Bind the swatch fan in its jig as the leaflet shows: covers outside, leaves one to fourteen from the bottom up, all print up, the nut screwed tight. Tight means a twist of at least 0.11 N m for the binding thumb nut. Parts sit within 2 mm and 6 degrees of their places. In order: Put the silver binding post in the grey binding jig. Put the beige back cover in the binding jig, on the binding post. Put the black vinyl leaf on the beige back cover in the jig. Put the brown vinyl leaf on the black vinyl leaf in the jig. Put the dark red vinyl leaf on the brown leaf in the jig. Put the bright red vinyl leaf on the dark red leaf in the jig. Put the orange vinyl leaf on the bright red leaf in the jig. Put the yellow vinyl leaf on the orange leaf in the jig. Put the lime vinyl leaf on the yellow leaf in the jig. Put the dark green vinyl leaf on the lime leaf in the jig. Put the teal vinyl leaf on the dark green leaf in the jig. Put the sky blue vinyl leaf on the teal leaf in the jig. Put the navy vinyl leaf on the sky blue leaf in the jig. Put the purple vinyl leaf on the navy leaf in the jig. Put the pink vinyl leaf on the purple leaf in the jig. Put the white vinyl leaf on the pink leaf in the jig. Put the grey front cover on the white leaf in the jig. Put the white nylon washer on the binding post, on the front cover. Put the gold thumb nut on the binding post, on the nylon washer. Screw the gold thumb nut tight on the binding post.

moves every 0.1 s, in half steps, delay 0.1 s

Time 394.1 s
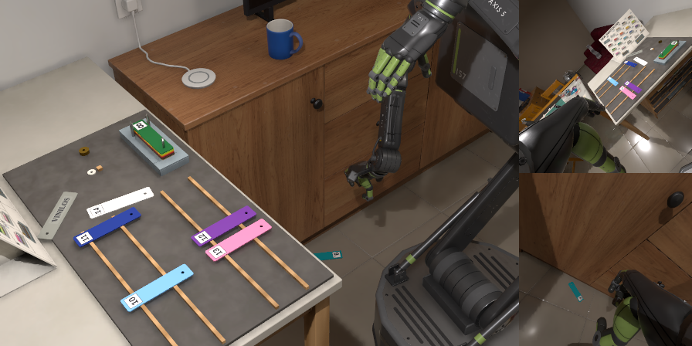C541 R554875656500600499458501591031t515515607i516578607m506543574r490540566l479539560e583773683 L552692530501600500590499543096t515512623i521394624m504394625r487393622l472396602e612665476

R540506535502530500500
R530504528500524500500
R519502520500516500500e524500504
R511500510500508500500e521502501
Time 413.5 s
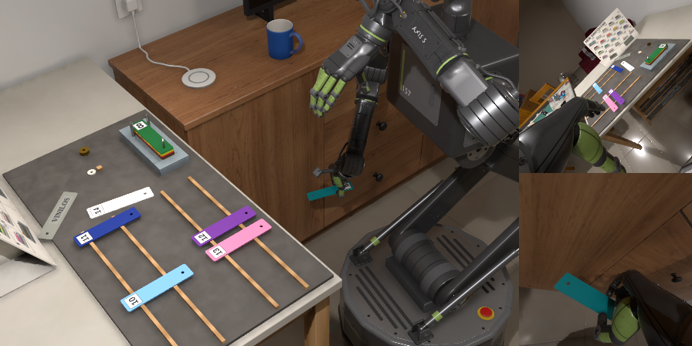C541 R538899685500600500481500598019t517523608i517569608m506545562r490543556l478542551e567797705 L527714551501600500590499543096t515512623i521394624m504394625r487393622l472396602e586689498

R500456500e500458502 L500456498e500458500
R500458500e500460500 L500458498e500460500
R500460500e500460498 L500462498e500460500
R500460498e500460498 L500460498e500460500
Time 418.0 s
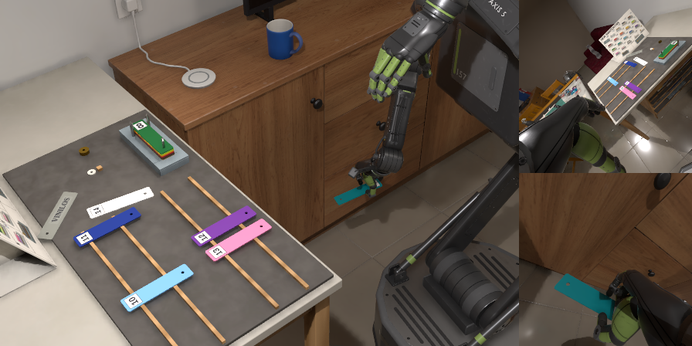C541 R554876656500600500459500591019t517523608i517569608m506545562r490543556l478542551e588775681 L552693530501600500590499543096t515512623i521394624m504394625r487393622l472396602e612666477

R453488454500462500500
R453490454500464500500e467500492
R454490456500464500500e465500492
R452488456500462500500e467498494
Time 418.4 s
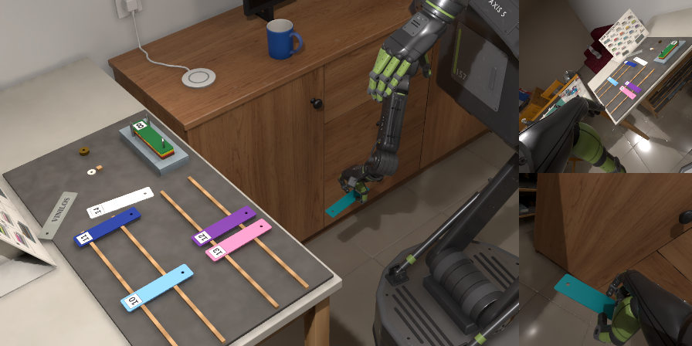C541 R544874646500600501436500576019t517523608i517569608m506545562r490543556l478542551e581775679 L552693530501600500590499543096t515512623i521394624m504394625r487393622l472396602e612665477

R453488454498462500500e469498493
R453488454498464500500
R456490455500464500500
R454490456500462500500
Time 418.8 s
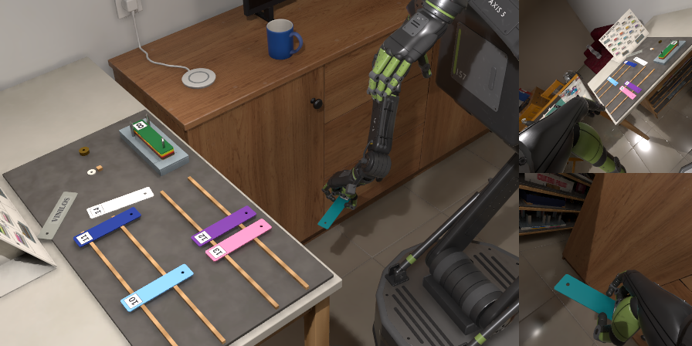C541 R535872637500600500419500558019t517523608i517569608m506545562r490543556l478542551e576775678 L552693530501600500590499543096t515512623i521394624m504394625r487393622l472396602e612665476

R452488456500462500500
R452488456500464500500
R453488454500464500500
R455488454498462500500e462492489
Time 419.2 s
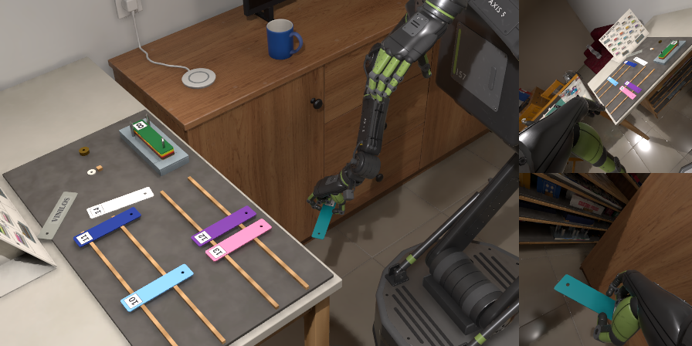C541 R523869627500600501405500530019t517523608i517569608m506545562r490543556l478542551e568774675 L552693530501600500590499543096t515512623i521394624m504394625r487393622l472396602e612665477

R455488454498462500500e460490489
R454488456500464500500t500509496i501491496e464490486
R454488456500464500500e465490484
R454488456500462500500e463490485
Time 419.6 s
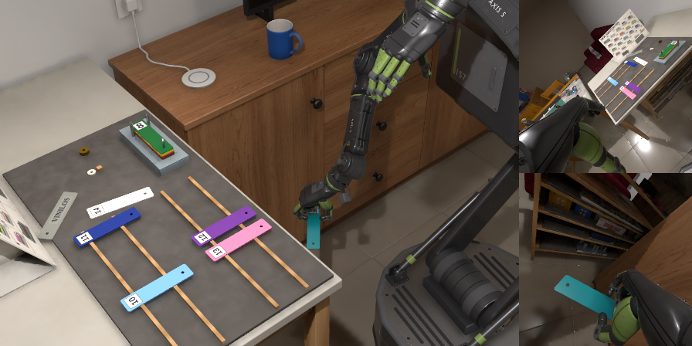C541 R514867618500600500400500506019t517523608i517569608m506545562r490543556l478542551e562772673 L552693530501600500590499543096t515512623i521394624m504394625r487393622l472396602e612665477

R454488456500462500500
R458482455500464500500
R467476453498464500500
R475468451498464500500
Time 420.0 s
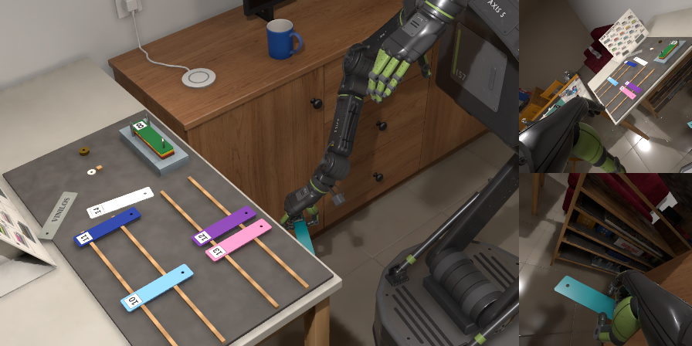C541 R503864607500600500404500474019t517523607i517569608m506545562r490543556l478542551e552769669 L552693530501600500590499543096t515512623i521394624m504394625r487393622l472396602e612666477

R485458450500464500500
R497446447500464500500
R507438445500464498500
R511434444500464498500e456458497
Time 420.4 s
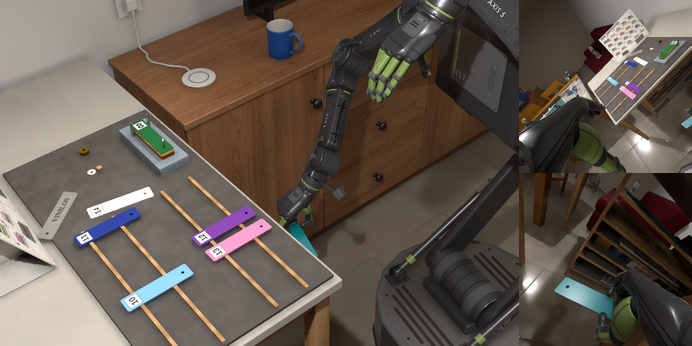C541 R502853595500600500414500448019t517523607i517569608m506545562r490543556l478542551e544763668 L552693530501600500590499543096t515512623i521394624m504394625r487393622l472396602e612666477

R511434444500464500500
R511432444500464500500
R513432445500464500500
R511430454500468500500
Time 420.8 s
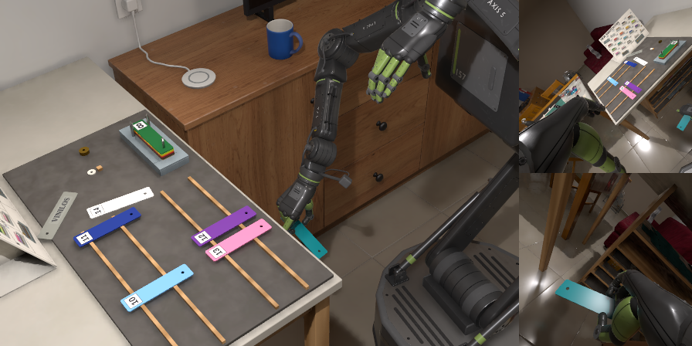C541 R504839583499600500432500427019t517523607i517569608m506545562r490543556l478542551e535755666 L552693530501600500590499543096t515512623i521394624m504394625r487393622l472396602e612665476

R508428465500472498500
R504426483500480498500
R501422498500486500500e477446516
R499418513500492500500
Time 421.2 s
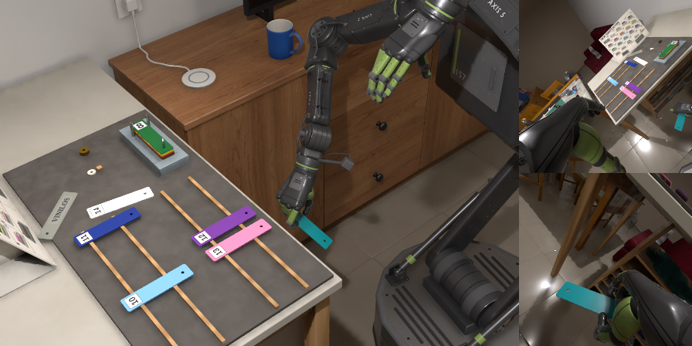C541 R505823578499600500444500417019t517523607i517569608m506545562r490543556l478542551e529744668 L552693530501600500590499543096t515512623i521394624m504394625r487393622l472396602e612665476

R496418526500496498500
R496418532500498498500
R496418532
R496416532
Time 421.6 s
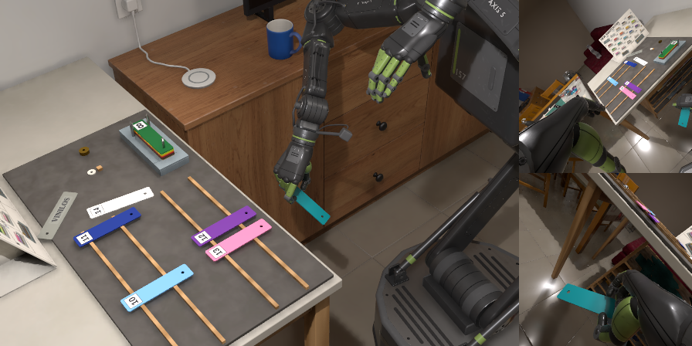C541 R504805585500600500446500416019t517523607i517569608m506545562r490543556l478542551e529733676 L552693530501600500590499543096t515512623i521394624m504394625r487393622l472396602e612665476

R496416532500498500500
R495418530
R494418533
R494416533
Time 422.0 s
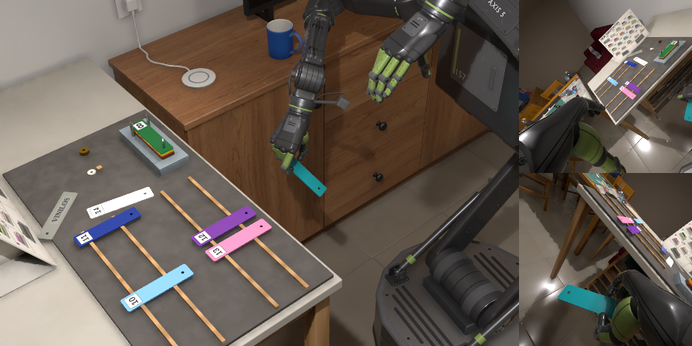C541 R503787592499600499447499415019t517523607i517569608m506545562r490543556l478542551e533723685 L552693530501600500590499543096t515512623i521394624m504394625r487393622l472396602e612665476

R496416532
R496416532502498500500
R496418532
R496416532
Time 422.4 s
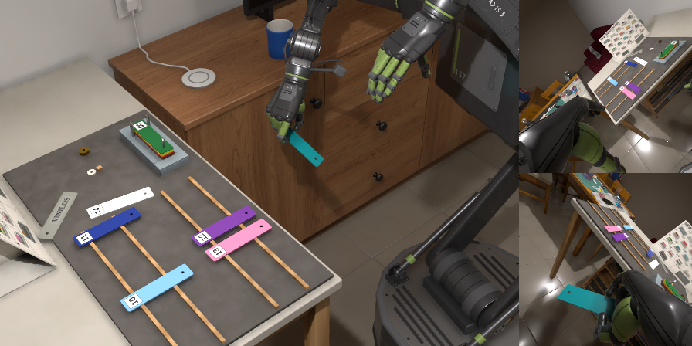C541 R502769599499600500448500415019t517523607i517569608m506545562r490543556l478542551e538716692 L552693530501600500590499543096t515512623i521394624m504394625r487393622l472396602e612665476

R495416530
R496416532
R496416532
R495418530500498498500
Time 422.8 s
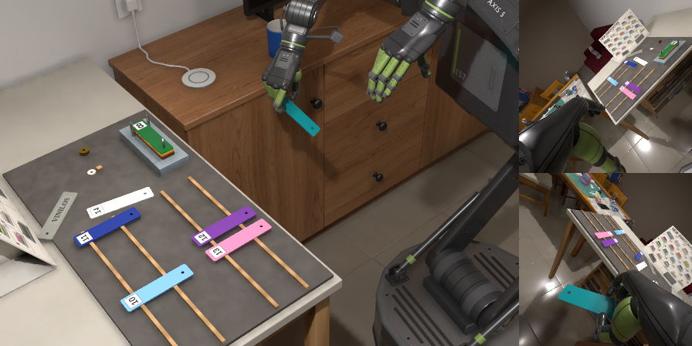C541 R501751606499600500448499415019t517523607i517569608m506545562r490543556l478542551e542711696 L552693530501600500590499543096t515512623i521394624m504394625r487393622l472396602e612665476

R497422528
R498434525
R499446519
R497462513e502486501 Le502500500
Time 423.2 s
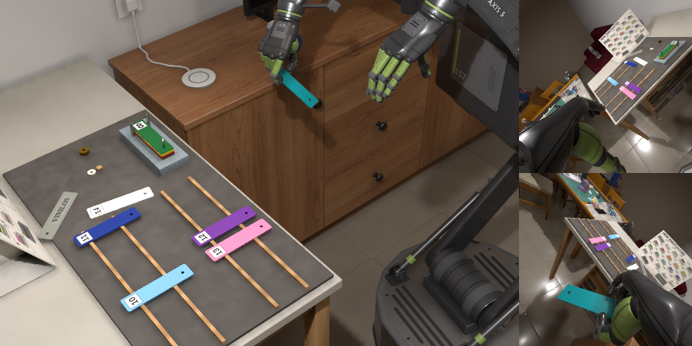C541 R500738611500600499449499414019t517523607i517569608m506545562r490543556l478542551e544709698 L552693530501600500590499543096t515512623i521394624m504394625r487393622l472396602e612665476

R500476508
R501486504
hold
hold
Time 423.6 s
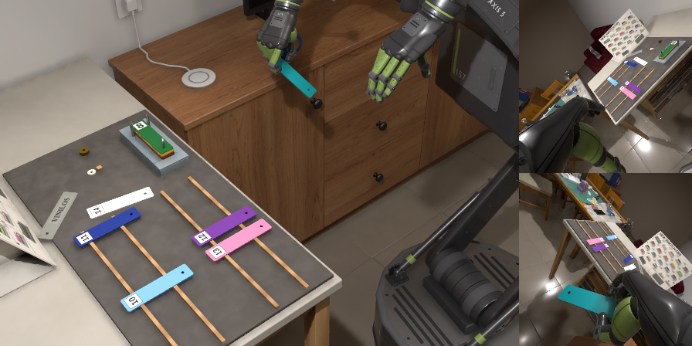C541 R499734613500600499449500414019t517523607i517569608m506545562r490543556l478542551e545708698 L552693530501600500590499543096t515512623i521394624m504394625r487393622l472396602e612665477

hold
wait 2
R505498497
hold
hold
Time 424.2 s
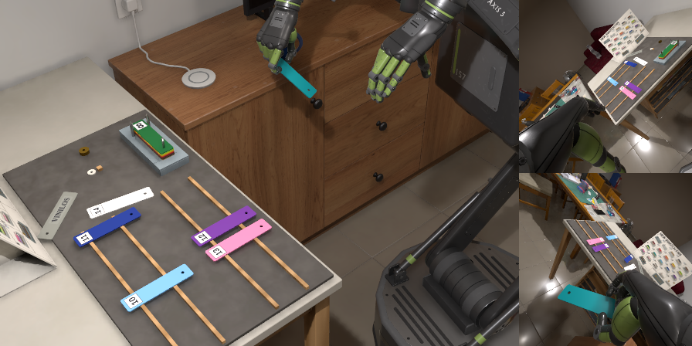C541 R500734613500600500449500414019t517523607i517569608m506545562r490543556l478542551e545708698 L552693530501600500590499543096t515512623i521394624m504394625r487393622l472396602e612665477

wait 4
B502500502
B510501508
B521501517
R497500495502500500500 B531502526
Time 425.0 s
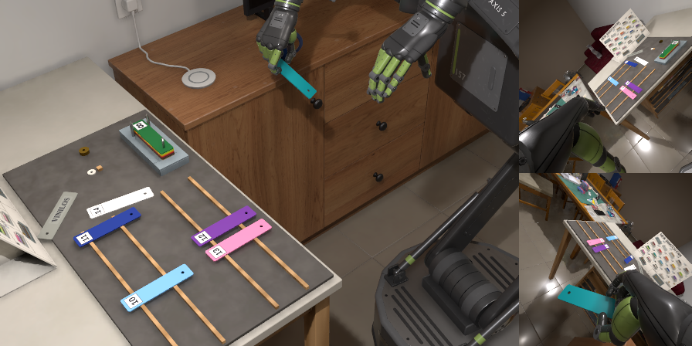C541 R498734610500600499450499413019t517523607i517569608m506545562r490543556l478542551e538708694 L552692528500600500590500545096t515512623i521394624m504394625r487393622l472396602e611665474

B540503534
B547505540
B553505545
B556505548
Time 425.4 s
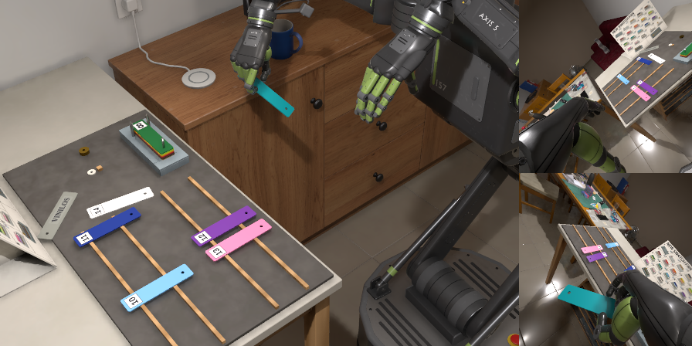C541 R480734586500600500460500408019t517523607i517569608m506545562r490543556l478542551e509707672 L542693510501600500584499554096t515512623i521394624m504394625r487393622l472396602e608666463

B558506549
B557506548
B554505546
B549504542
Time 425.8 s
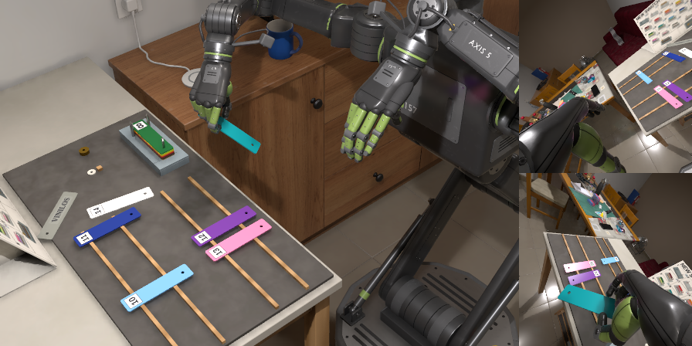C541 R461734551500600500474500403019t517523607i517569608m506545562r490543556l478542551e477707641 L533693485501600500575499566096t515512623i521394624m504394625r487393622l472396602e605665448

B542504536
B534503529
B525502521
B514501513
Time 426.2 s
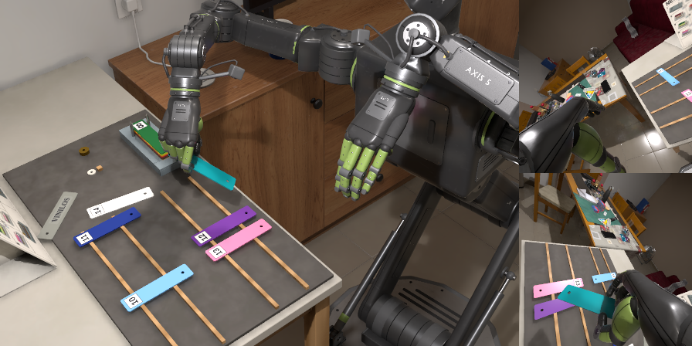C541 R451734527500600500483500401019t517523607i517569608m506545562r490543556l478542551e463707623 L530693468501600501569499573096t515512623i521394624m504394625r487393622l472396602e605665441

hold
R505496503
hold
hold
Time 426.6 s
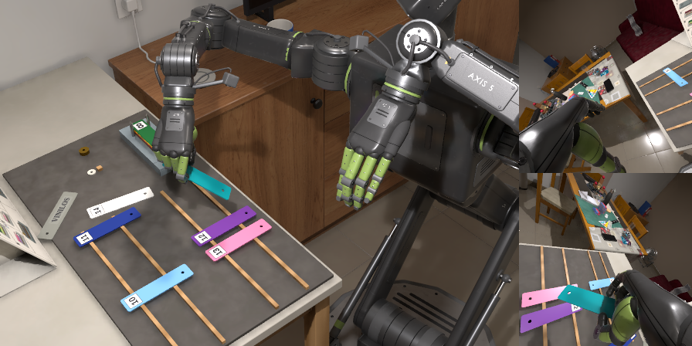C541 R450734523500600500485500401019t517523607i517569608m506545562r490543556l478542551e459707618 L530692466500600500567500574096t515512623i521394624m504394625r487393622l472396602e605665439

hold
hold
hold
hold
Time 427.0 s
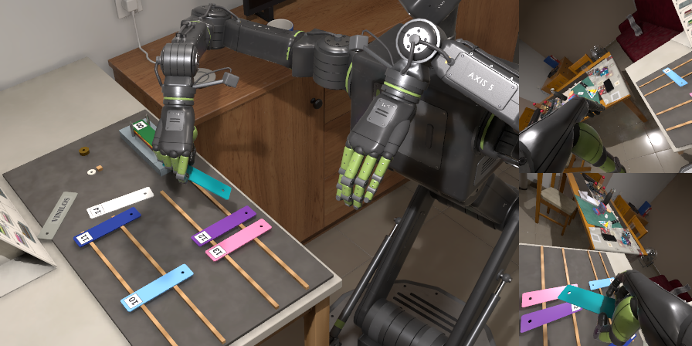C541 R450734522500600500485500401019t517523607i517569608m506545562r490543556l478542551e459707617 L529693465501600501567499574096t515512623i521394624m504394625r487393622l472396602e605665438

hold
hold
hold
hold
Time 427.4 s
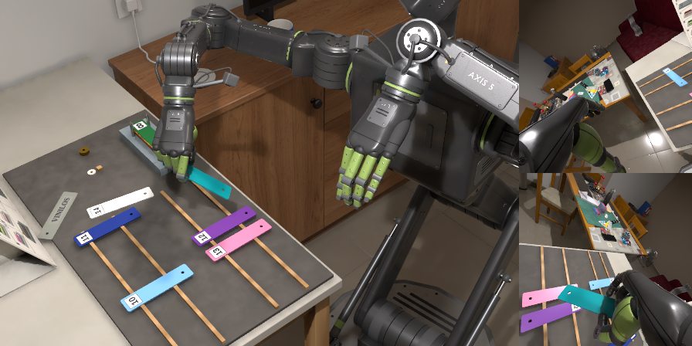C541 R450734522500600500485500401019t517523607i517569608m506545562r490543556l478542551e459707617 L530693465501600500567499574096t515512623i521394624m504394625r487393622l472396602e605665438

R501500504500496500500
R498504509500490500500
R496510517500484500500
R494516526500476500500
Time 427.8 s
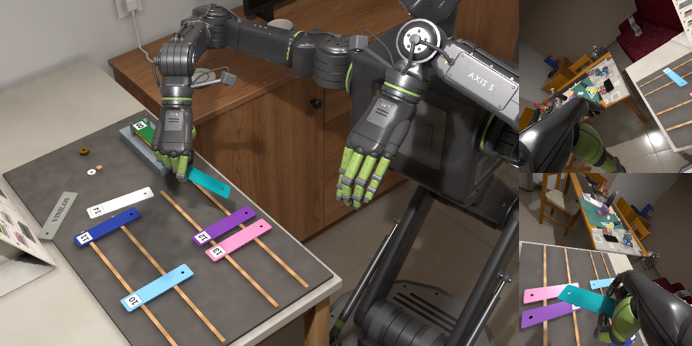C541 R449735523500600500490500400019t517523607i517569608m506545562r490543556l478542551e459708618 L530693465501600500567499574096t515512623i521394624m504394625r487393622l472396602e605665438

R491520531500470500500
R488522536500466500500
R486524536500464500500
R486524536500464500500
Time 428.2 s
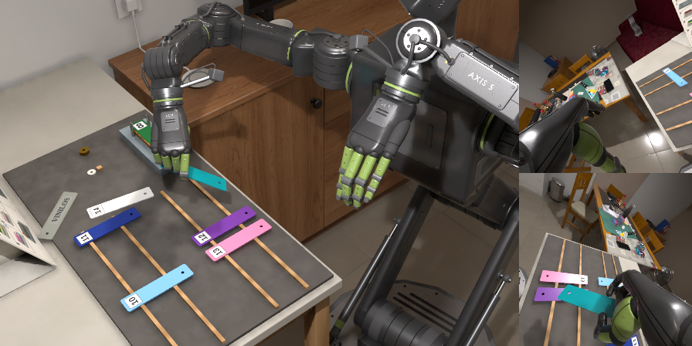C541 R446740531500600500513500401019t517523607i517569608m506545562r490543556l478542551e462709623 L530693465501600500567499574096t515512623i521394624m504394625r487393622l472396602e605665438

R489524538502464500500
R489524538502464500500
R486524536500464500500
R486524534500464500500
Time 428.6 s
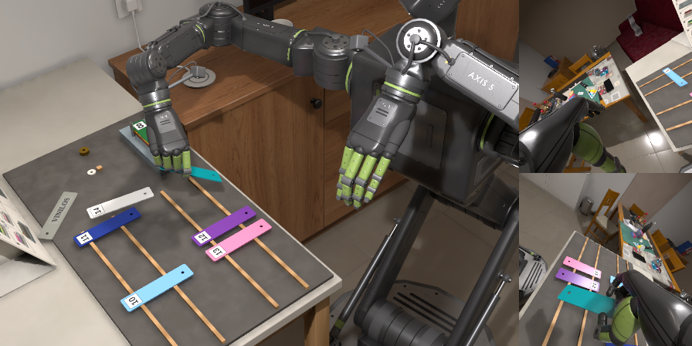C541 R443746539500600500540500408019t517523607i517569608m506545562r490543556l478542551e463710625 L530693465500600500567499574096t515512623i521394624m504394625r487393622l472396602e605665438

R489528532502470500500
R494532524502476500500
R498534515502484500500
R500530508500492500500
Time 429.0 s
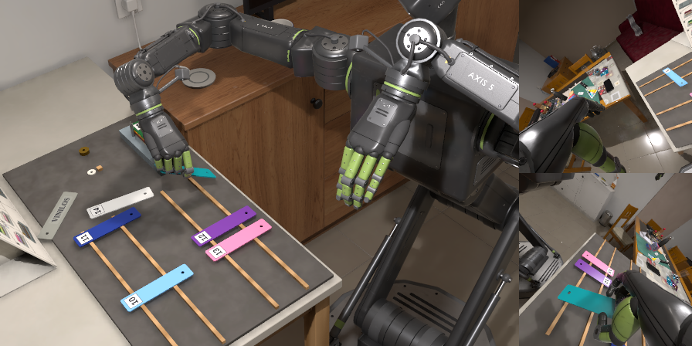C541 R440754545500600500559500419019t517523607i517569608m506545562r490543556l478542551e463711624 L530693465501600500567499574096t515512623i521394624m504394625r487393622l472396602e605665438

R501522504
R502512501500500502500
R502506500
hold
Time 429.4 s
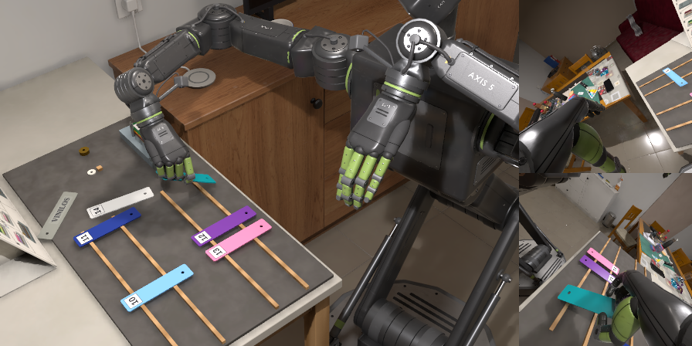C541 R440758545500600500560500420019t517523607i517569608m506545562r490543556l478542551e463711624 L530693465501600500567499574096t515512623i521394624m504394625r487393622l472396602e605665438

hold
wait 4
R504502501
R507508504
R510516508
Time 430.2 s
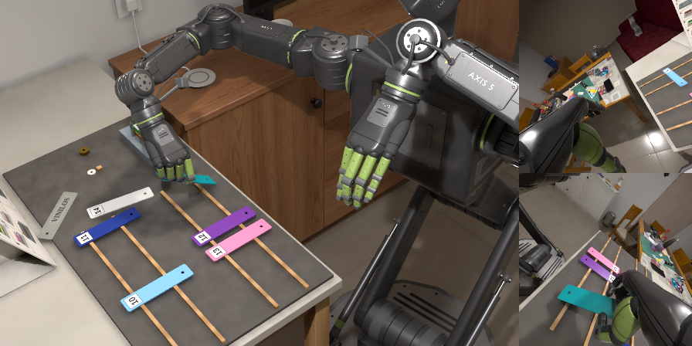C541 R440759546500600500559500420019t517523607i517569608m506545562r490543556l478542551e463711625 L530693465501600500567499574096t515512623i521394624m504394625r487393622l472396602e605665438

R512522507
R510526506498500500500
R505526503
R502526500
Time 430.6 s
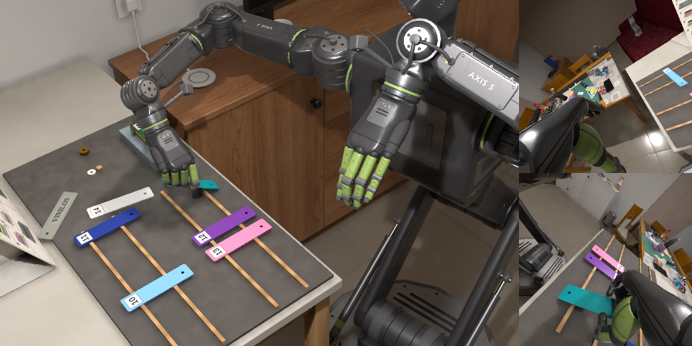C541 R442764547500600500559500420019t517523607i517569608m506545562r490543556l478542551e464711626 L530693465501600500567499574096t515512623i521394624m504394625r487393622l472396602e605665438

R499524496
R497522495
R497522497
R497522497
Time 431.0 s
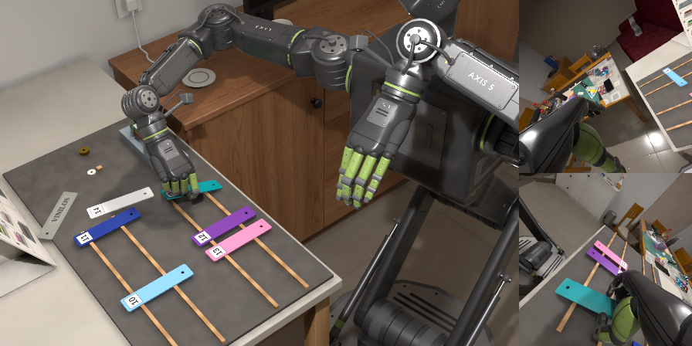C541 R441770546500600500559500419019t517523607i517569608m506545562r490543556l478542551e463712625 L530693465501600500567499574096t515512623i521394624m504394625r487393622l472396602e605665438

R499520496500498500500
R500516498
R500512500
R502508500
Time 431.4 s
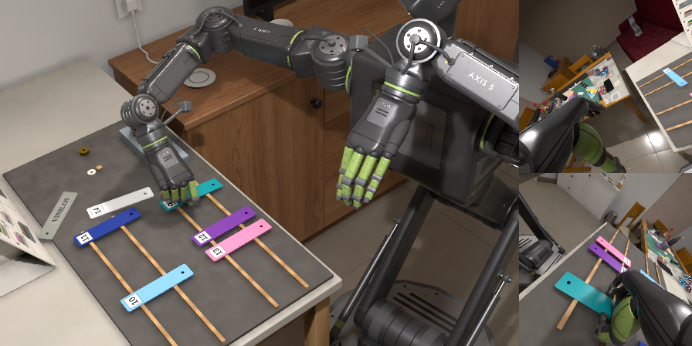C541 R440775546500600500560500420019t517523607i517569608m506545562r490543556l478542551e463713623 L530693465501600500567499574096t515512623i521394624m504394625r487393622l472396602e605665438

R504504499
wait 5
Rt500504498i501495498
Rt501500500i500499500
Rt500498500i500502500
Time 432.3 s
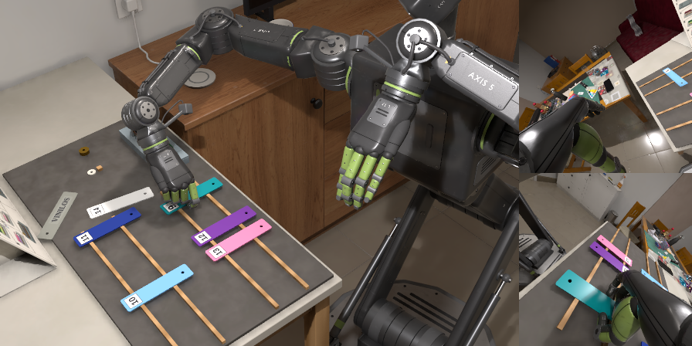C541 R440775545500600500560500420019t516523607i517569608m506545562r490543556l478542551e462713623 L530693465501600500567499574096t515512623i521394624m504394625r487393622l472396602e605665438

Rt499495500i499504500
Rt498491501i499511499m500499503r500499502l500499501
Rt499494500i499508499m500499507r500500504l501498505
Rm500499509r500499504l500499503
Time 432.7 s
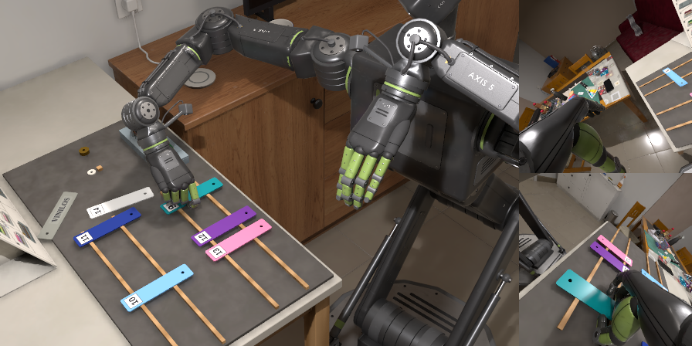C541 R440776545500600500560500420029t516516608i516576608m506544564r490542557l478542552e463713623 L530693465501600500567499574096t515512623i521394624m504394625r487393622l472396602e605665438

Rt501500499m500499507r500497504l501498505
Rm500500505r500498504l500499504
R500498502t500501500r500499505
hold
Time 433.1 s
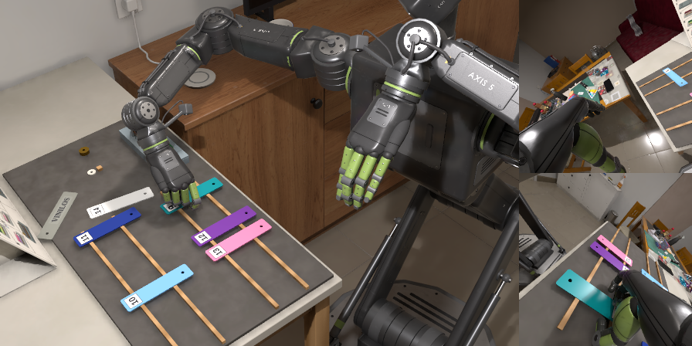C541 R440775545500600500560500420030t516515607i516578607m506543572r490540562l478539557e463713623 L530693465501600500567499574096t515512623i521394624m504394625r487393622l472396602e605665438

Rm500500501l501500501
Rr500500501
Rl501500501
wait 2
R502494500
R502488501
